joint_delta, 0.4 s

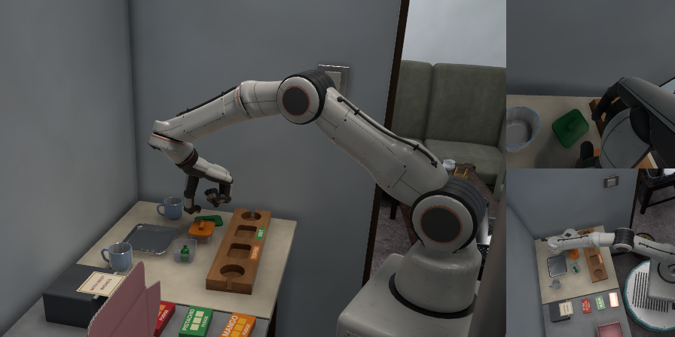R joints -2 54 64 -64 93 94, 731 -113 54, -1 -1 -100, -29 -96 1, 26, tips 23 33 154, 24 99 156, 9 62 105, -14 57 93, -30 56 84. Torso joints 474. Base. Camera -96 914 708, 51 -78 -37, -83 -56 4

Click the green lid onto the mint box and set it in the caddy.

R532660230445749448500t500500500i500500500m500500500r500500500l500500500 B500500500
